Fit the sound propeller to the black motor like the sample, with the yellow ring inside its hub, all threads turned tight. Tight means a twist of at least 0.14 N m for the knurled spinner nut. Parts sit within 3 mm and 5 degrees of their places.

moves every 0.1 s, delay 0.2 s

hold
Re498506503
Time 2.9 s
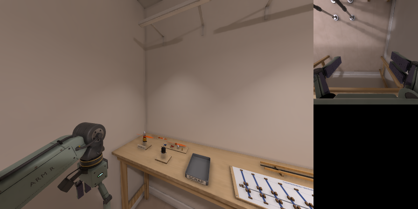C506 R447592332500600500412500548120e425561250 E529506

Re495516508
Re494522511
Re496516509
hold
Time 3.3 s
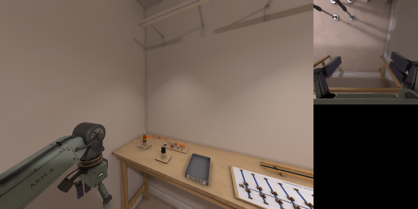C506 R447592332500600500412500548120e423567253 E529506

hold
hold
B501500500
B506501501
B514504503
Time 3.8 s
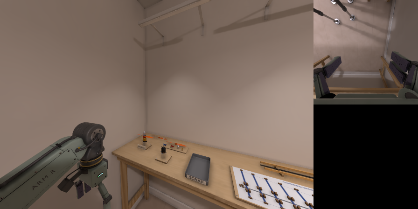C506 R447592332500600500412500548120e423568253 E529506

B525506505
B535509507
B543511508
B550512510
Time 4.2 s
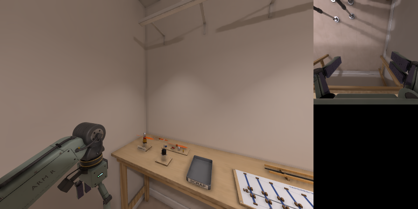C506 R447592332500600500412500548120e423568254 E529506

B556514511
B561515512
B565516513
B566517513
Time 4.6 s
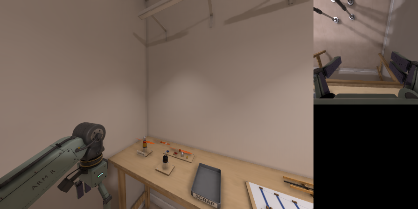C506 R447592332500600500412500548120e423568254 E529506

B566517513
B564516513
B563516513
B559515512
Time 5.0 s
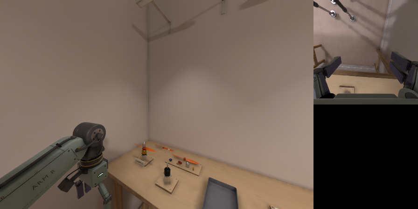C506 R447592332500600500412500548120e423568254 E529506

B551513510
B544511509
B537509507
B528507505
